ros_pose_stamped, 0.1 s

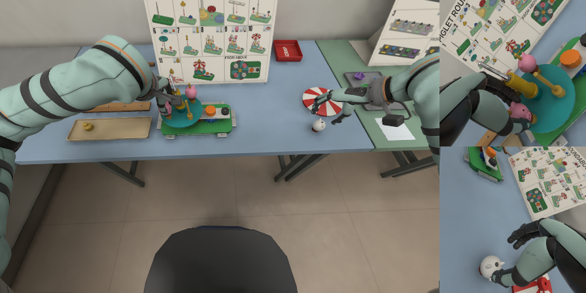R 517 -307 69, 0 0 -100, 70 71 0, 48, tips 13 10 104, 20 70 105, 5 70 105. L 513 155 110, -1 7 -100, -100 0 1, 26, tips 13 -18 105, 19 -55 105, 6 -58 106. Base. Head 1 46. Camera 213 1 440, 47 1 -88, 2 -100 0
right_pose: {position: {x: 0.5168, y: -0.3065, z: 0.0693}, orientation: {x: -0.381, y: -0.925, z: -0.001, w: 0.001}}
right_gripper: {position: 0.0477}
right_thumb: {thumb_x: 0.0129, thumb_y: 0.0096, thumb_z: 0.1045}
right_index: {index_x: 0.0204, index_y: 0.0700, index_z: 0.1053}
right_middle: {middle_x: 0.0050, middle_y: 0.0698, middle_z: 0.1052}
left_pose: {position: {x: 0.5126, y: 0.1546, z: 0.1095}, orientation: {x: -0.706, y: 0.708, z: 0.026, w: 0.022}}
left_gripper: {position: 0.0259}
left_thumb: {thumb_x: 0.0128, thumb_y: -0.0180, thumb_z: 0.1050}
left_index: {index_x: 0.0192, index_y: -0.0547, index_z: 0.1045}
left_middle: {middle_x: 0.0056, middle_y: -0.0583, middle_z: 0.1057}
base: {forward: 0.0000, left: 0.0000, turn_left: 0.000}
head: {pan: 0.017, tilt: 0.803}

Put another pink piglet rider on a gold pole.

right_pose: {position: {x: 0.5168, y: -0.3067, z: 0.0693}, orientation: {x: -0.381, y: -0.925, z: -0.001, w: 0.001}}
right_gripper: {position: 0.0508}
right_thumb: {thumb_x: 0.0131, thumb_y: 0.0083, thumb_z: 0.1044}
right_index: {index_x: 0.0203, index_y: 0.0711, index_z: 0.1052}
right_middle: {middle_x: 0.0050, middle_y: 0.0707, middle_z: 0.1051}
left_pose: {position: {x: 0.5120, y: 0.1532, z: 0.1089}, orientation: {x: -0.703, y: 0.710, z: 0.028, w: 0.023}}
left_gripper: {position: 0.0114}
left_thumb: {thumb_x: 0.0125, thumb_y: -0.0268, thumb_z: 0.1036}
left_index: {index_x: 0.0195, index_y: -0.0523, index_z: 0.1040}
left_middle: {middle_x: 0.0054, middle_y: -0.0515, middle_z: 0.1038}
base: {forward: -0.0001, left: -0.0001, turn_left: 0.000}
